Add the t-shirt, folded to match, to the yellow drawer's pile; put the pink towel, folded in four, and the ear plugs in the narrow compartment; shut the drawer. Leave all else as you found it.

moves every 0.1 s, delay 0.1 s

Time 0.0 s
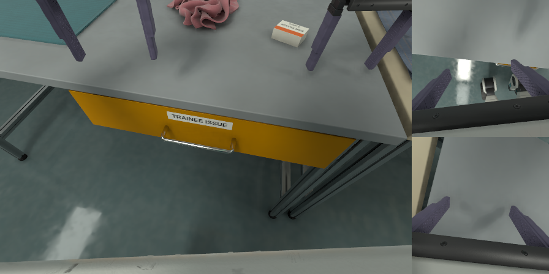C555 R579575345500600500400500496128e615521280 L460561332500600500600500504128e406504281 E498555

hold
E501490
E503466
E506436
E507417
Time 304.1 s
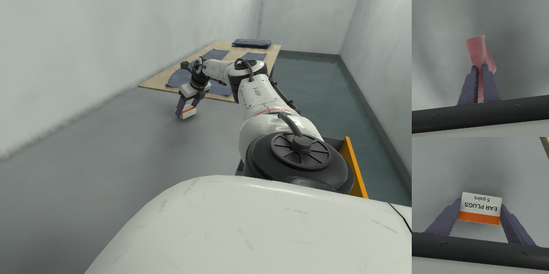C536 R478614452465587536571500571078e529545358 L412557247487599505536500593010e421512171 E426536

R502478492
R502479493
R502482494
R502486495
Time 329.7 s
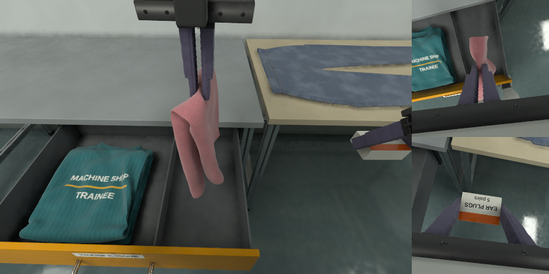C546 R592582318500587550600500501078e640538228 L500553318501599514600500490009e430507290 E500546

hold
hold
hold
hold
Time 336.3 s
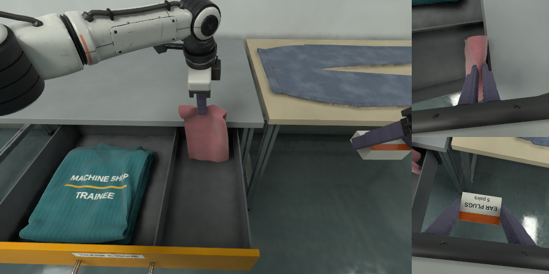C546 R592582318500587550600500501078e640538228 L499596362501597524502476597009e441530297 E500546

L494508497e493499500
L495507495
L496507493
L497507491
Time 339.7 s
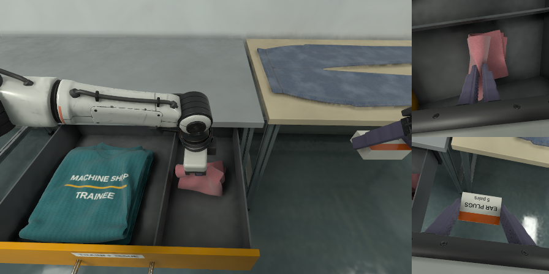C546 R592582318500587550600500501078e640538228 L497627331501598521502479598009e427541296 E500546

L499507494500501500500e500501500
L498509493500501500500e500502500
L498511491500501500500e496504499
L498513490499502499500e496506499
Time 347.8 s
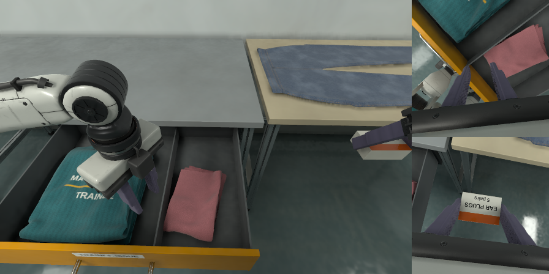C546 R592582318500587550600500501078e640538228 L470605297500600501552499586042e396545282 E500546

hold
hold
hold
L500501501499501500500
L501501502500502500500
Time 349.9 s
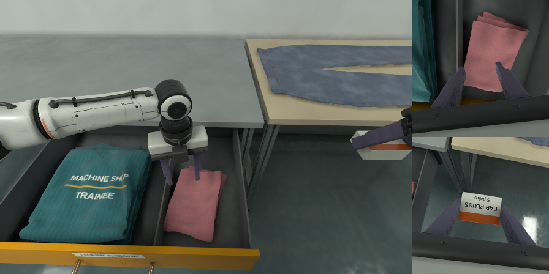C546 R592582318500587550600500501078e640538228 L488629325500600500599500515064e420554293 E500546

L509521513501513500500
L509521512500512499500
L508522512500512499500
L508522512501511500503
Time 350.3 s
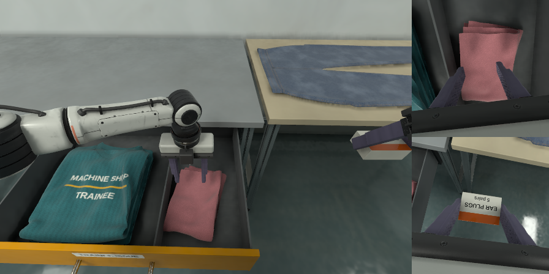C546 R592582318500587550600500501078e640538228 L492638331500600499600500496067e427559294 E500546

L506520510501510500500
L506518508501509500500
L504516506501506500500
L503514505500504500500e509503500
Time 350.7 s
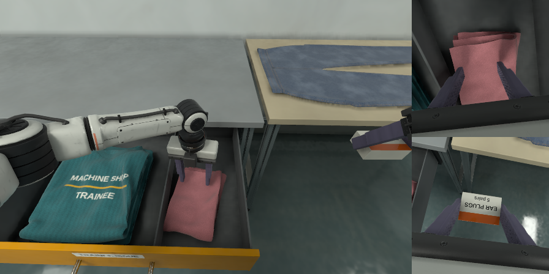C546 R592582318500587550600500501078e640538228 L494646334500600500598500483070e433563294 E500546

L501511503
L501509501
L501508500
L500507500
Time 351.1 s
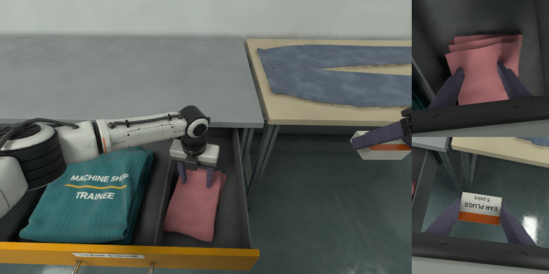C546 R592582318500587550600500501078e640538228 L495651335500600500598500481070e435564294 E500546

L500505500
L500504500
L500503500
hold
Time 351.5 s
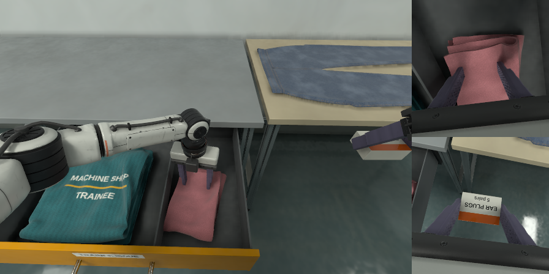C546 R592582318500587550600500501078e640538228 L495652335500600500598500481071e436565294 E500546

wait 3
L501502501
L502502501
L503501502
L504501503
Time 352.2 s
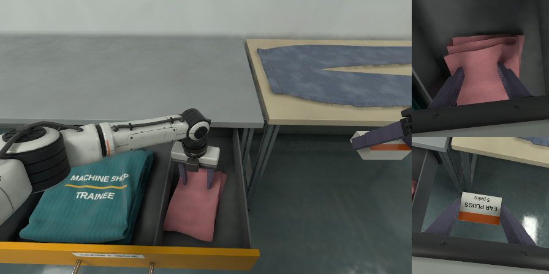C546 R592582318500587550600500501078e640538228 L495652336500600500598500481070e437565294 E500546

L505502504
L505502504
L505501504
L505501504
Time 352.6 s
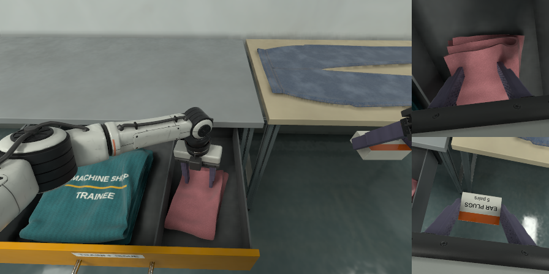C546 R592582318500587550600500501078e640538228 L497652337500600500598500481070e440565294 E500546

L506502504
L505502503
L504501503
L503501502
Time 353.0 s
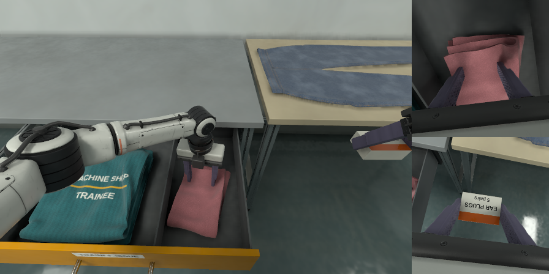C546 R592582318500587550600500501078e640538228 L499652338500600500598500481070e442565294 E500546

hold
L501502501
hold
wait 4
L500501500501498499500
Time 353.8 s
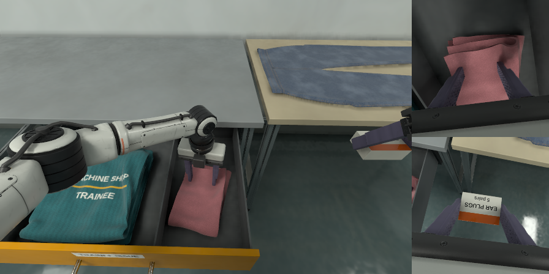C546 R592582318500587550600500501078e640538228 L499652339500600500598500481070e443565294 E500546

L499501500501496499500
L499502500500495500500
L498502499499495500500
L498502499500494500500
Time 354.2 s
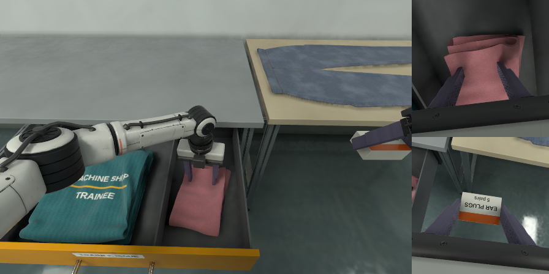C546 R592582318500587550600500501078e640538228 L499652339500600500599500487070e442565294 E500546

L498502499500494500500
L497502499500494500500
L497502499499493500500
L497502499499493500500
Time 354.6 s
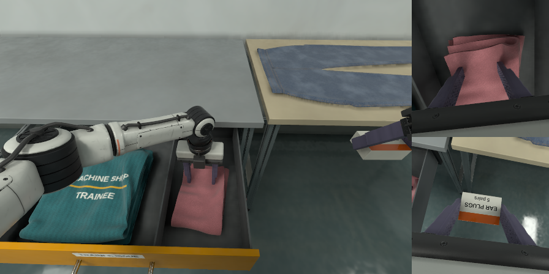C546 R592582318500587550600500501078e640538228 L498652338500600500600500496070e441566294 E500546

L497502499500494500500
L498502499500495501500
L498502499500496501500
L498502499500497500500
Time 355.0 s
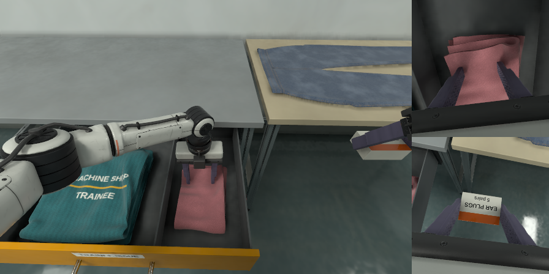C546 R592582318500587550600500501078e640538228 L498652338500600501600500503070e440566294 E500546

hold
hold
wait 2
L499501500
L499499500
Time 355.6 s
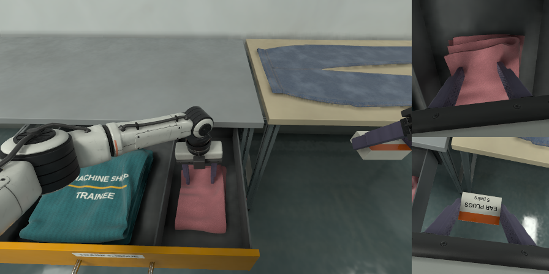C546 R592582318500587550600500501078e640538228 L498652338500600501600500504070e440566294 E500546

L499497499
L499493499
L500489500
L499486500e496490503
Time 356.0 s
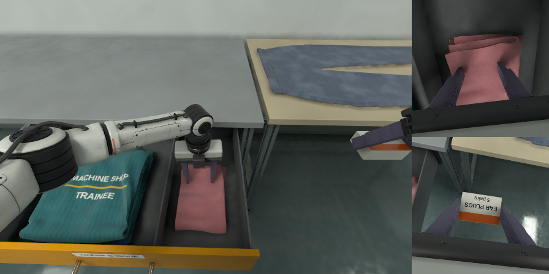C546 R592582318500587550600500501078e640538228 L497649338500600501600500504070e439564294 E500546

L499483499
L497480498
L497478496
L496478496
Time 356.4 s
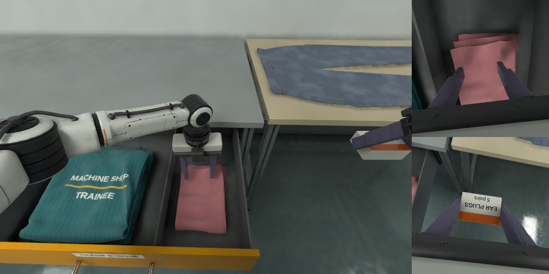C546 R592582318500587550600500501078e640538228 L496641337500600501600500504070e435560295 E500546

L496480497
L497484497
L498488498
L499493499
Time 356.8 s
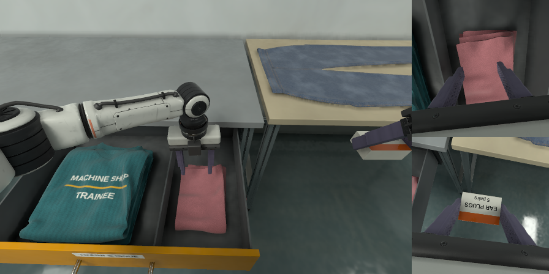C546 R592582318500587550600500501078e640538228 L495633336500600501600500504070e432556295 E500546

hold
L500500499
hold
L500500500
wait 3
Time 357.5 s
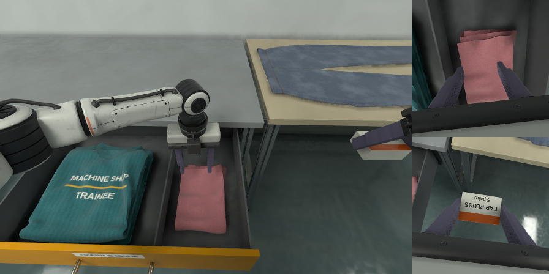C546 R592582318500587550600500501078e640538228 L495633336500600500600500504070e432556295 E500546

L499499499
R498501500 L498498498
R496501501 L495496495499500500500
R493502502 L491493491499500500497
R489503504 L487489485499500500500
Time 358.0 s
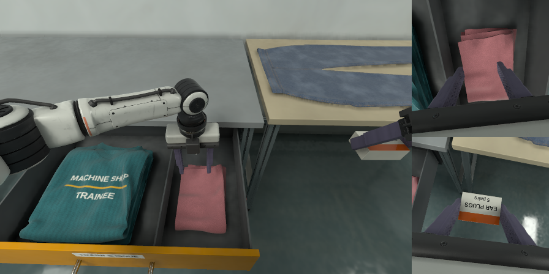C546 R591583318500587550600500501078e640538229 L493631334500600500600500504070e428556295 E500546

R486505504500501500500 L483485481498500500500e475490496
R483505505 L479482478497500500500
R481505506 L477481475497501501497
R481506506 L476480474497501500500
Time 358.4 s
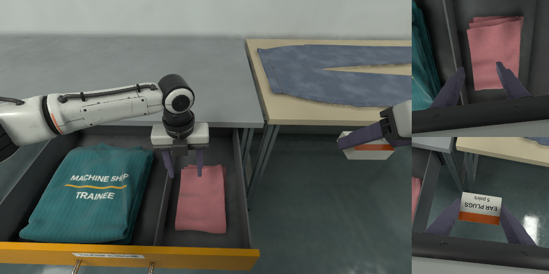C546 R584585320500587550600500500078e639537237 L485625325500600498600500504065e417551293 E500546

R481506506500501500500 L476479474497501500500
R481506506 L476480474497501500500
R480506506 L476480473497501501496
R480506506 L476481473497500501500
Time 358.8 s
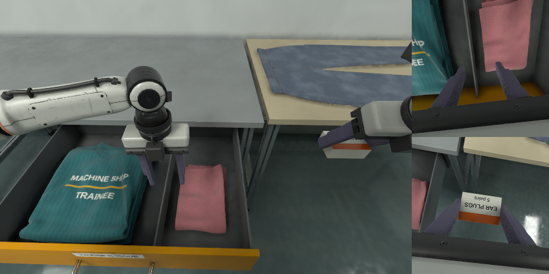C546 R576587322501587550600500499078e636537247 L475616314500600495600500503061e404548287 E500546

R478508507 L478483473497500500500
R475510509500501500500 L480487473496501500500
R472512511e484498532 L482491473496501500497e481493487
R468514513 L484497472496501501500
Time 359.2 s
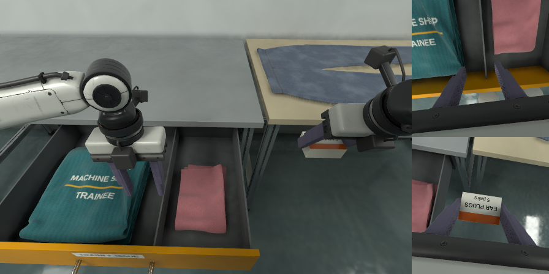C546 R565591326501587549600500498078e630537260 L466609302500600491600500502058e394545281 E500546

R465515514 L486500470496501501500
R463517515 L487503470496501500500
R462518515 L487504471496500500497
R462518515 L488504471496500500500
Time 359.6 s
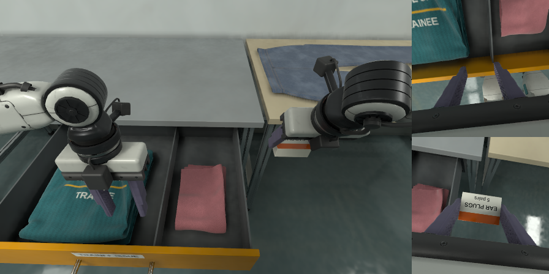C546 R550598332501587549600500498078e618539275 L459609289500599486600500500055e387546275 E500546

R463518516 L488504470496501500500
R463518516e465508526 L488504470496501500500
R462518516e466506523 L488504470496501500497
R462518516 L488504471496501500500
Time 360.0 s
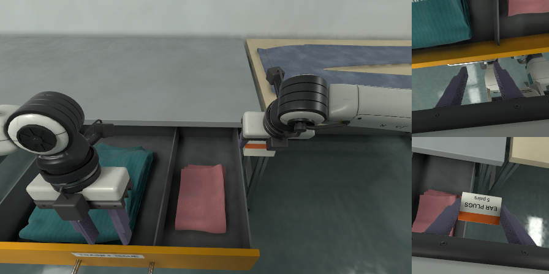C546 R533607339502587549600500498078e602543287 L454611276500598481600500500052e381547267 E500546

R463518516 L488504471496500500500
R465518516 L489503473496500500500
R467518516 L491503476497501500500
R472519517 L493503482498501500500
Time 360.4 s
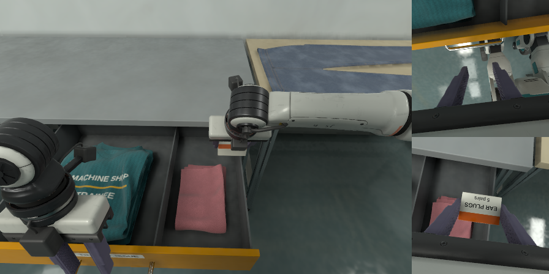C546 R517615346502587549600499498078e586548294 L449612263500597476600500499052e376547260 E500546

R478520518 L494502487498500500500
R483521519 L496501493
R487522519 L499500497
R489522519 L500500499
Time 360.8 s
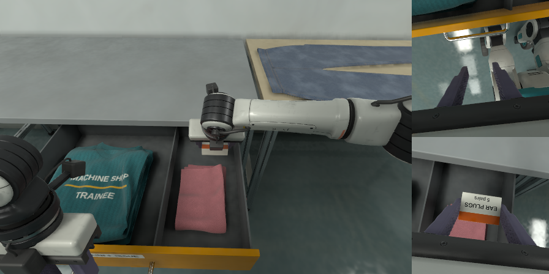C546 R508624354502587549600500498078e575553296 L447613259500597474600500499052e374547257 E500546

R490521520
R491521519
R492521518
R494520516
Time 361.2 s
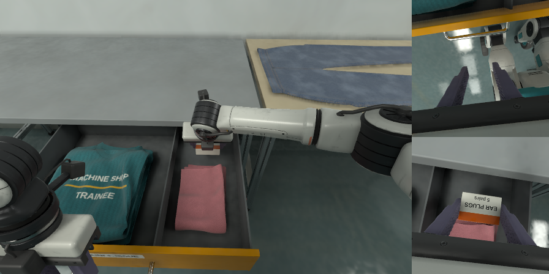C546 R503634362501587549600500498078e566559296 L447613258500597474600500498052e375547257 E500546

R496519514
R498518512
R499517510
R500516508
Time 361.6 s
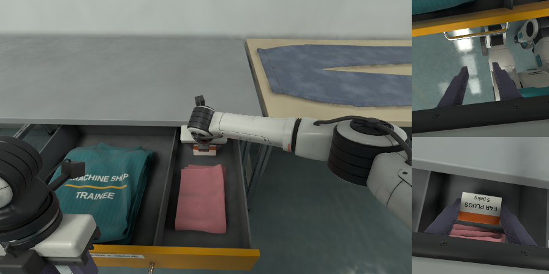C546 R501642368501587549600500498078e560563295 L447613258500597474600500498052e375547257 E500546

R500515507
R501513506501500500500
R500512505
R500510504
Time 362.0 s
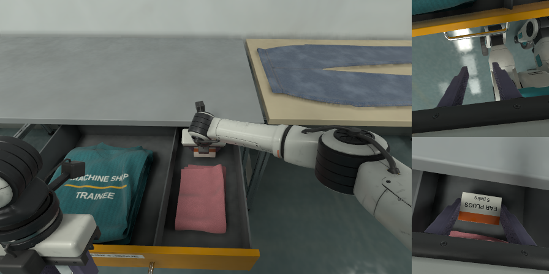C546 R501648371501587550600500498078e556566293 L447613258500597474600500498052e375547257 E500546

R500509502
R500508500
R500506500
R500505501
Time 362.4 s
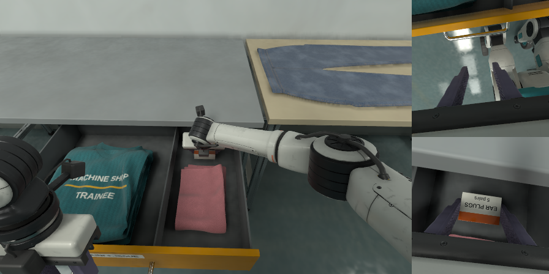C546 R501652372501586550600500498078e554568292 L447613258500597474600500498052e374547257 E500546

R500504501
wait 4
R501502500
R501503500
R501504500
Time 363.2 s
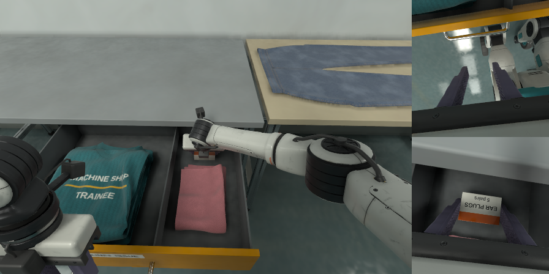C546 R501653372501586550600500498078e554569292 L447613259500597474600500498052e374547257 E500546

hold
R500505500
hold
hold
R501505499499500500524
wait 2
R500504500500500500500
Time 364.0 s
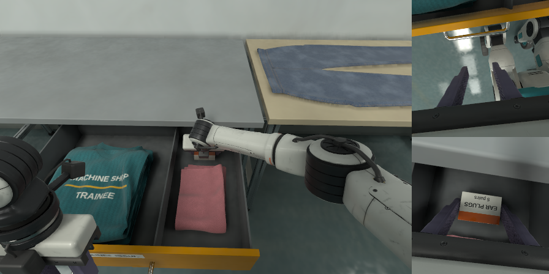C546 R502654372501587550600500498102e554569292 L447613258500597474600500498052e374547257 E500546

hold
hold
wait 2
R500500500
R500499500
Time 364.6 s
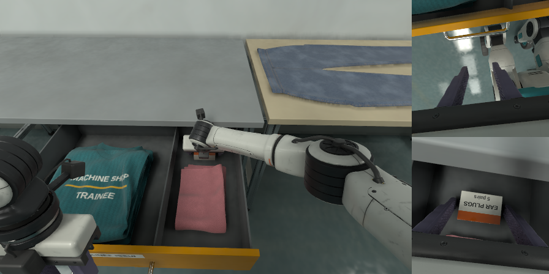C546 R501654372501587550600500498102e553569292 L447613258500597474600500498052e374547257 E500546

R500497499
R500494498
R500491496
R500488494
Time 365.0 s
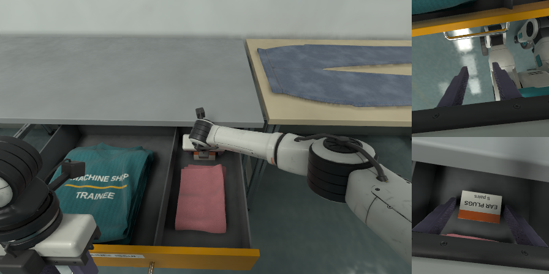C546 R501652371501587550600500498102e556568293 L447613258500597474600500498052e374547257 E500546

R500486493
R501484493
R501483491
R501481490
